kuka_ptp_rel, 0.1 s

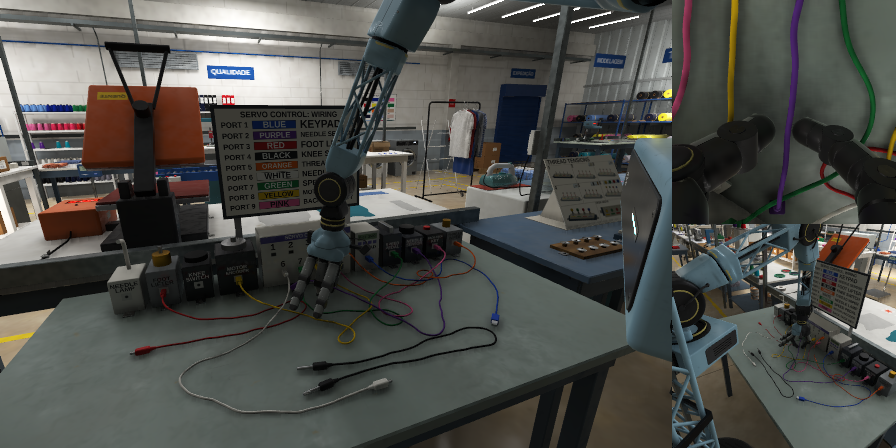R joints 28 64 16 100 -43 17 -86, 707 -164 30, 10 2 -100, -28 96 -1, 13, tips 0 -19 176, 30 122 160, 0 17 178, -30 124 157. Torso joints 714. Camera 196 412 451, 61 -73 -30, -77 -64 -1

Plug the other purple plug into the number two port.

GRIP(4.1)
SET_thumb({thumb_x 0.0, thumb_y 2.0, thumb_z 0.0})
SET_middle({middle_x 0.0, middle_y -1.9, middle_z 0.0})
